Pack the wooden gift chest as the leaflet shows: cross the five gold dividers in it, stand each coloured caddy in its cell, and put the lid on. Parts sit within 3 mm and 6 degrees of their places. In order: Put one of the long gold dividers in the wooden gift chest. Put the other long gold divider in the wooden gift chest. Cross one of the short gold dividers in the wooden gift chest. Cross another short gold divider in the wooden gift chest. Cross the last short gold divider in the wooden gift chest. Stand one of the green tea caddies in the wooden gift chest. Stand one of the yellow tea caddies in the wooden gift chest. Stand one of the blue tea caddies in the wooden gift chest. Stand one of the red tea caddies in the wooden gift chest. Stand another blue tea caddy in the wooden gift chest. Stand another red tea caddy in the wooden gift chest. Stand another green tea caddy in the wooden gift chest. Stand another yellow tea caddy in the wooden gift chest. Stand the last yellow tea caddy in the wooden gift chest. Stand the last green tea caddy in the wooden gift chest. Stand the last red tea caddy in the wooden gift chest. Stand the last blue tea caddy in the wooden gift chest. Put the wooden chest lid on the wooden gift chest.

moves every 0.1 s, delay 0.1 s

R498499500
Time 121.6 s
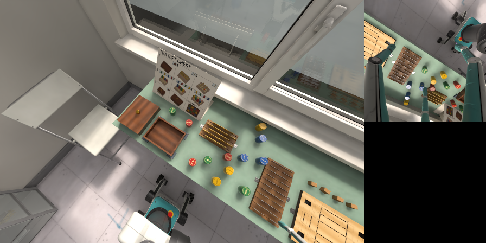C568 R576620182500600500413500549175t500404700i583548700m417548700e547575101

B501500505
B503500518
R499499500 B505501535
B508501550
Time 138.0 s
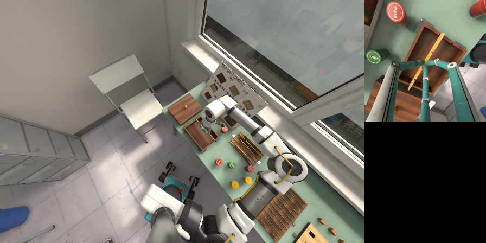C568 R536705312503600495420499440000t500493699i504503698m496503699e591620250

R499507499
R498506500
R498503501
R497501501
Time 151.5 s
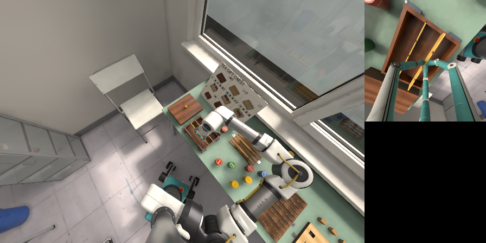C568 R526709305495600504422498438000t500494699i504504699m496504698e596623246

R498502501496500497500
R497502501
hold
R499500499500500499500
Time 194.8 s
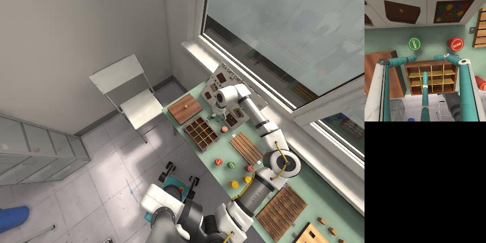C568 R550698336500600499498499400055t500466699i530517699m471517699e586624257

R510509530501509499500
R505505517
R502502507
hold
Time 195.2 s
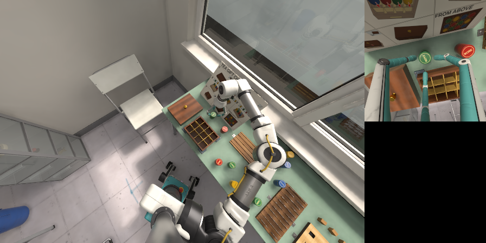C568 R553701346500600499487499401055t500466699i530517699m471517699e581626261

hold
R500509499
R501518498t500503500i498499500m502499500
R502526498t500504499i495498499m504497499
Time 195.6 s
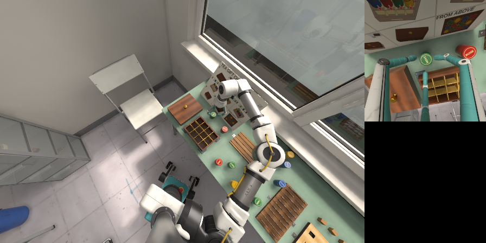C568 R554703346500600500487500401055t500466699i530517699m471517699e582628261

R501524498t500510498i487493497m512493497
R500517499t500501500i498499500m501499500
Rt500497501i504502501m496502501
Rt500496501i505503502m495503502
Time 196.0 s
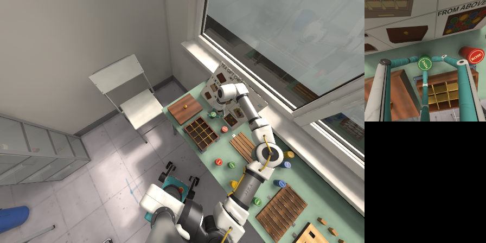C568 R554710346500600500487500401044t500471699i524514699m476514698e583631261

Rt500502501i499499501m501500501
Rt500504500i496498500m504498500
Rt500505500i495497500
Rt500501500i499499500m500499500
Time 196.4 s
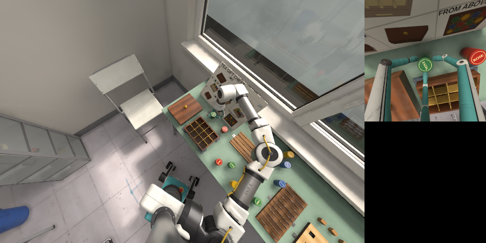C568 R554711346500600500487500401043t500472700i524514700m476514699e583631261

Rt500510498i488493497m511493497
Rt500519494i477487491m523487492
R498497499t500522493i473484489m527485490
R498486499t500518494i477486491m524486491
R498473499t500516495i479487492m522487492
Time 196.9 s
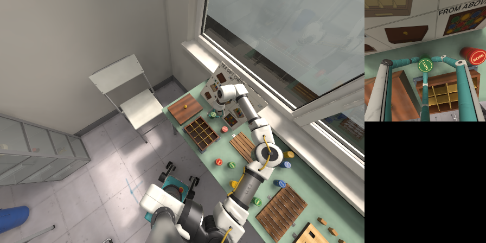C568 R554710346500600500487500401038t500476699i521513699m477514699e583631261

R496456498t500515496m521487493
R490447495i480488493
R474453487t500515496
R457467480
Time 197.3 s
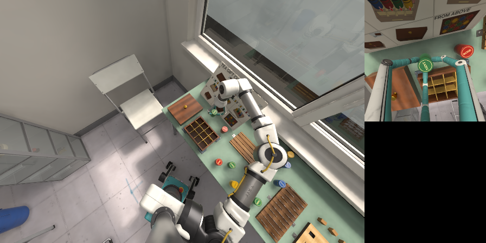C568 R551695344500600500487500401038t500476699i521513699m477514699e582623260

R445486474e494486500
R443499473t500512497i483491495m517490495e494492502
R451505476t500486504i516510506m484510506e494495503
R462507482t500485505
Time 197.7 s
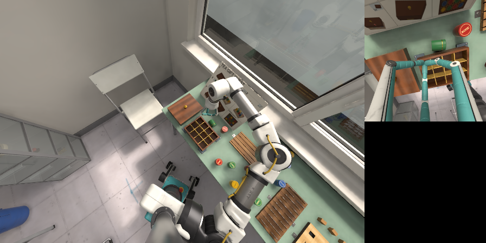C568 R534693336501600500487501401007t500487696i507504695m492504695e580619260

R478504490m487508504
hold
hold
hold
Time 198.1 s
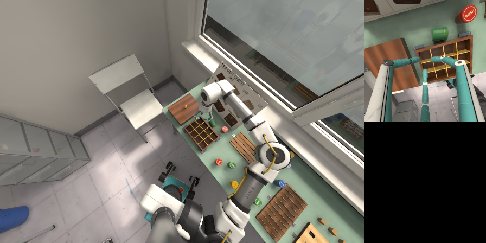C568 R528694334500600500487500401035t500476700i521512699m479512699e579618260

R511502498498505504500t500496500i504502500m496502500
R522506497496510508500t500490500i509505500m492505500
R532509495495514511500t500489500i510506500m490506500
R534510495495515512500
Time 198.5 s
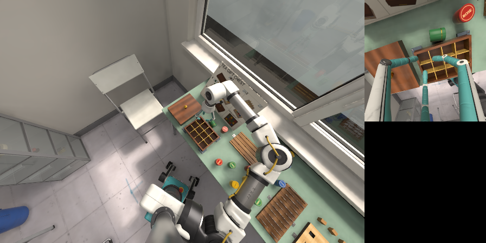C568 R534696333493600497478495403054t500466700i529517699m471517699e584622258

R534509495495516512500t500497500
R534509495494516512500
R534509495494516513500
R534510494494516513500
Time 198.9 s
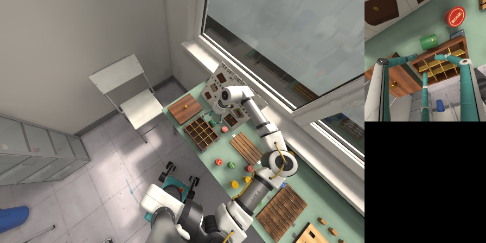C568 R545699331478597493462485409060t500464700i532519699m468518699e592629252

R534510494495515512500
R532510494495515511500
R522507496496510508500
hold
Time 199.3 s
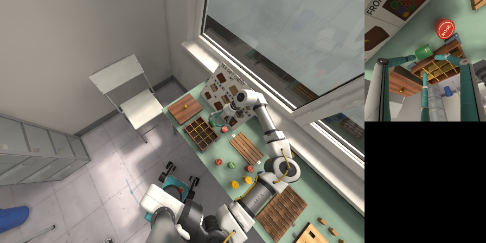C568 R554702329463593493450474418060t500464700i532519699m468518699e598636246

R502499499
hold
hold
hold
R498508500
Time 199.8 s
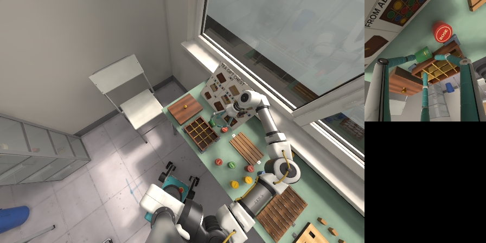C568 R555702329462592492449472418060t500464700i532519699m468518699e599637246

R498516500
R498523500
R498524500
R497520499
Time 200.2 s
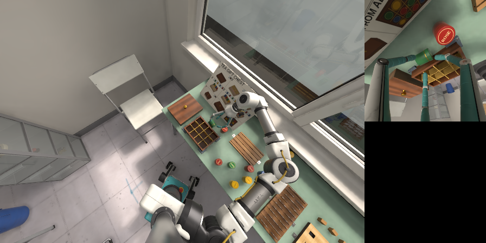C568 R555708329462592492449472418060t500464700i532519699m468518699e599640247

R496515499
R495512498
R495511497
R495510497
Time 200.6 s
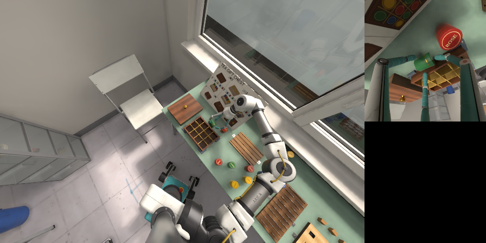C568 R554713329462592492449472418060t500464700i532519699m468518699e599642247

R495510497
hold
hold
hold
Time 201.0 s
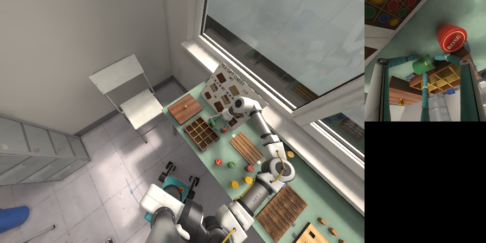C568 R553717328462592492449472418060t500464700i532519699m468518699e599644246

Rt500503500i498499500m502499500
Rt500505500i496497500m504498500
Rt500505500m504498500
Rt500505500i496498500m504498500
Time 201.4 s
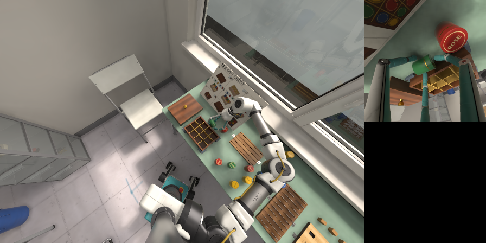C568 R553717328462592492449472418052t500468700i528516699m471516699e599644246

Rt500504500i496498500m504498500
Rt500502500i498499500m502498500
Rt500503499i496498499m505496499
Ri497498499
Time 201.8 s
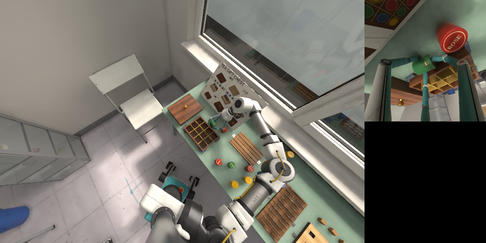C568 R553717328462592492449472418047t500470700i525514699m473516700e599644246

Rt500505499i496497499m506495498
Ri497498499
hold
Rm505495499
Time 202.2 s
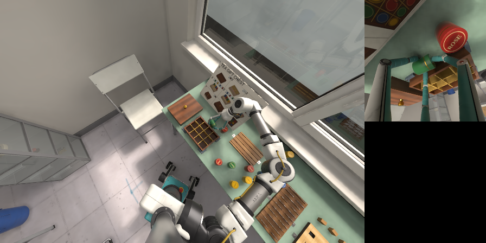C568 R553717328462592492449472418046t500471699i524514699m473516699e599644246

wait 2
R499490500
R499481500e499490500
R499473500
R498471499i497500500
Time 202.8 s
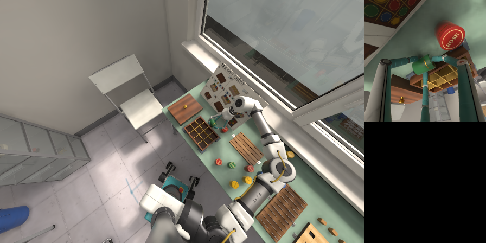C568 R553712328462592492449473418046t500471699i524514699m473516699e599641246

R498471499
R498471500
R499471499
R501472498500499499500
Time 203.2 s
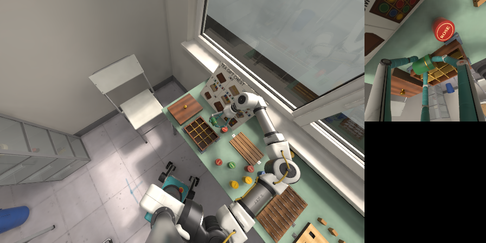C568 R553703328462592492449473418046t500471699i524515699m473516699e599636246

R508478493498496496500
R515485487497492492500
R521491483496490490500
R523493482497489491500
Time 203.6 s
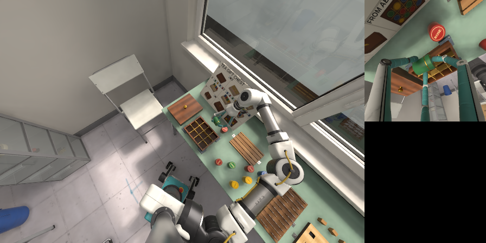C568 R558697325469594488453474416046t500471699i524515699m473516699e598631246

R524494481497489492500
R524494481498488493500
R523495481498488493500
R523495481499487493500
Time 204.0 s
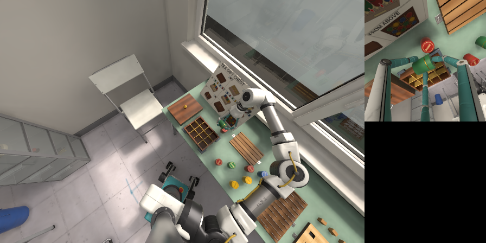C568 R567696318479596482463475410046t500471699i524515699m473516699e599628243

R524495481499487492500
R523494481499487492500
R522494481499487492500e504488489
R522494481499488493500
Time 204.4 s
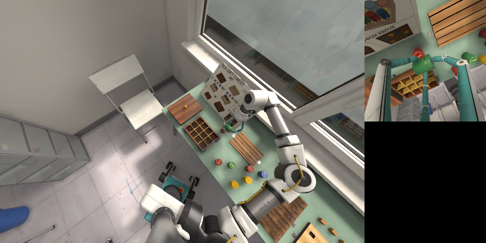C568 R576695312491597479475477406046t500471699i524515699m473516699e601625239

R522494481499487493500
R522495481499487493500
R523495481500487492500
R523495480500488492500
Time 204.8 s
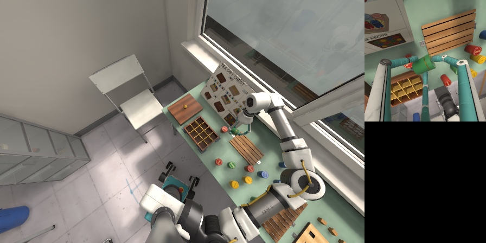C568 R585694305502597478487478403046t500471699i524515699m473516700e603622234

R523494480501488492500
R523495480501487493500
R523495480501488493500
R522495480501488493500
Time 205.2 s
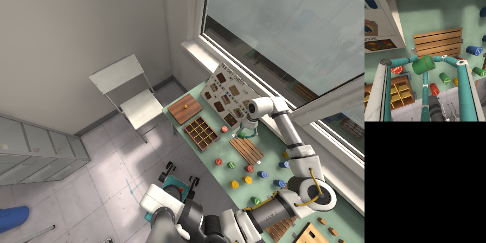C568 R594692299514597480500480402046t500471699i524515699m473516700e607619227

R522495480501489493500
R522496481502489493500
R520500481502490491500
R517504483503490488500
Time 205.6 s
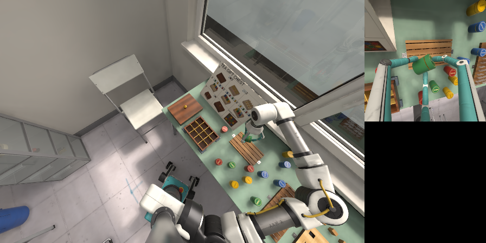C568 R602692293524596485511482402046t500471699i524515699m473516700e610618218

R510507488500493485500
R502507495497496482500e493492512
R497508500494499481500
R495508502493500480500i498498499m505494498
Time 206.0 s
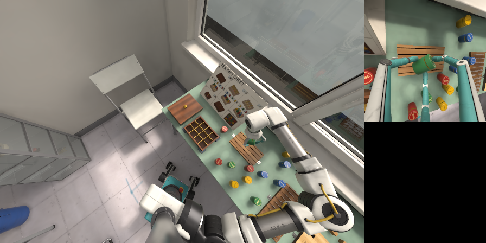C568 R606694291543589485513477403046t500471699i524515699m473516700e608616220

R495508501493500480500
R495508501493500480500
R495508501493500480500
R495509500493500480500e476495537
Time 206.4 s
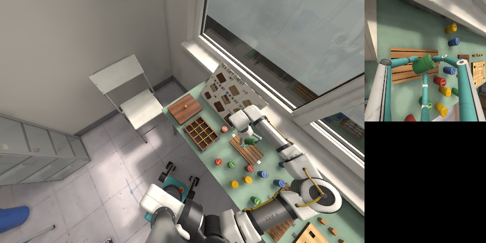C568 R606696290562575478507467406046t500471700i524514699m473516699e603615232

R495509500493500480500e472493538
R496509500493500480500e470496539
R496509500493500481500
R497511500494500482500
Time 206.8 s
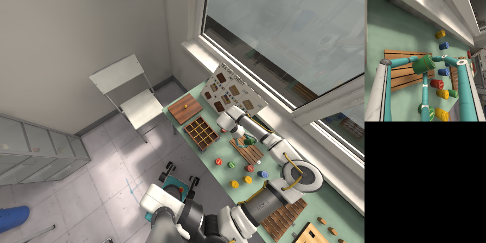C568 R607699290577557472498459409046t500471700i524514699m473515699e593613245

R498514501496500487500
R498516500
R499519499
R499519499
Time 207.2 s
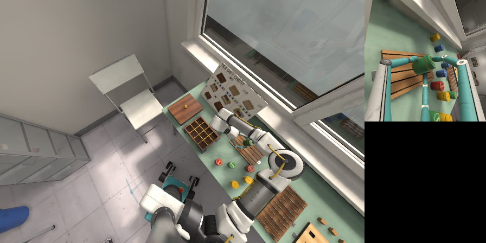C568 R607704290583547471493456411046t500471700i524514699m473515699e589618252

R499514499
hold
hold
hold
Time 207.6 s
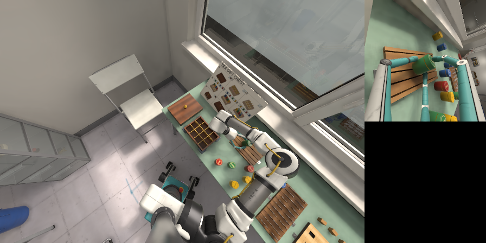C568 R607707290583547471493456410046t500471700i524514699m473515699e589620253

hold
R499500500
R498502500
R498504500i499499500m506495499
R498505500
R499504500
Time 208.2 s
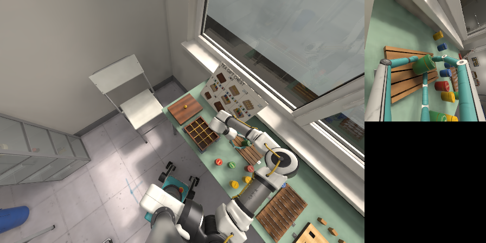C568 R607709290583547471493456410046t500471700i524514699m473516699e589621253

R499504499
hold
hold
R499498500
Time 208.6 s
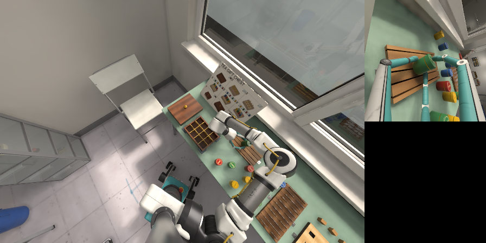C568 R607710290583547471493456410046t500471699i525514699m474516699e589622254

hold
hold
hold
hold
hold
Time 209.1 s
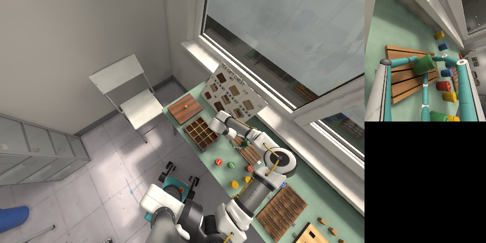C568 R607710290583547471493456410046t500471700i525514699m474516699e589622254

Rt500502500i499499500m502497500
Rt500501500i501500500m501500500
R499499499t500499500m499500500
Rt500498500i502501500m499501500
Rt500497500i502502500m498501500
Rt500497500i503502500m498501500
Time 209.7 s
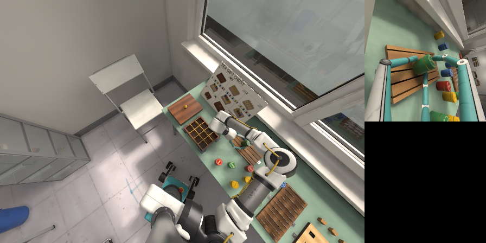C568 R607710290583547471493456410050t500469700i526515699m472518700e589622253

Rt500494500i506503500m494502500
Ri505503500m496501500
hold
Rt500499500m499500500
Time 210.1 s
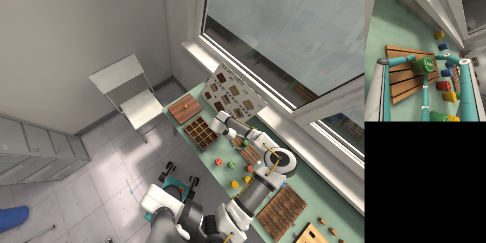C568 R607710290583547471493456410062t500463700i532519699m468519700e589622253

R498495500t500496500i504502501m496502500
R496490501
R494486501
R493484502i501501500
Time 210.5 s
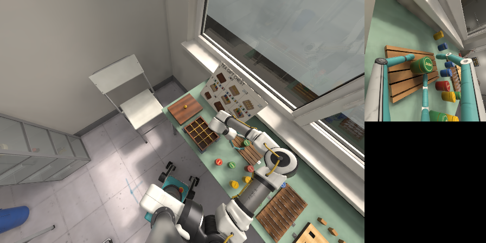C568 R606708290583547471493456410070t500459700i536521700m464521700e588620253

R492484502
R493483502
R493481501e495489500
R494477501e491479499
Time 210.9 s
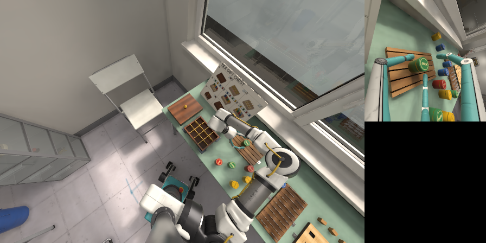C568 R604702291583547471493456410070t500459700i536521700m464521700e587617253

R494474501e489477499
R494472501e491478497
R495471501
R495472501
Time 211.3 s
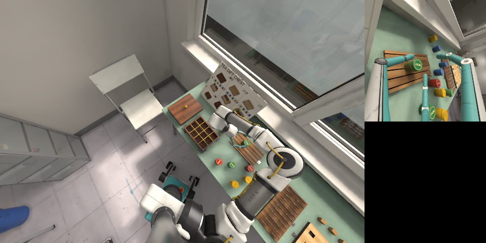C568 R603694292583547471493456410070t500459700i536521700m464521700e585610252

R497477501502501504500t500505500i495497500m504497500
R499486500505503510500
R502494499508505516500t500505500i495497500m505497500
R505499498510506519500t500504499i496497499m504498499
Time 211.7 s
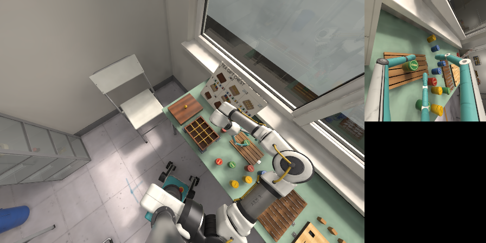C568 R602689292578556471495460409060t500464700i531518700m468518700e588606247

R505501498511506520500t500510498i488493497m512494497
R505500498511506520500t500501500i499500500m501500500
R505500497511506520500t500497501i503502501
R505501497511506520500
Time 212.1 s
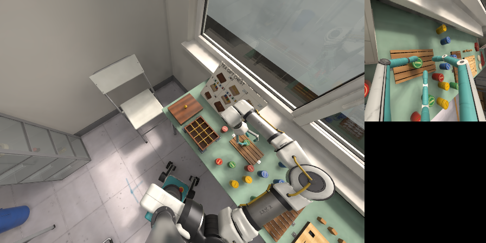C568 R603691292560576474496470405052t500467699i528516699m472516699e598607235

R505502497511506520500i502501500
R505502497511506520500
R505502498511506520500
R506502497511506520500
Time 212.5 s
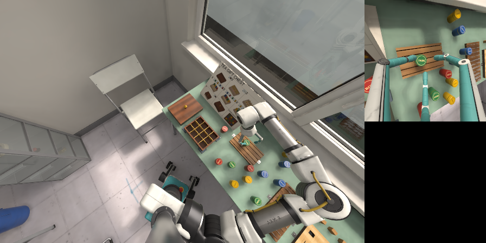C568 R603694292539590481495482402055t500466700i529517699m471517699e606612223

R506503497511506520500
R506503497512506520500
R505503497512507520500
R505503496511506520500e515520464
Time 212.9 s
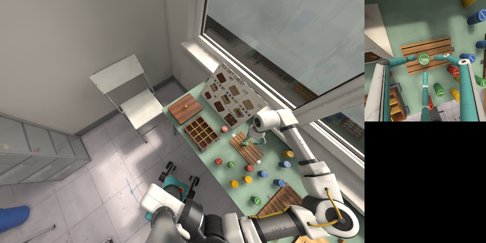C568 R604695292515599492491494401055t500466700i529517699m471517699e613618210

R504503496509505517500
R503501498
hold
hold
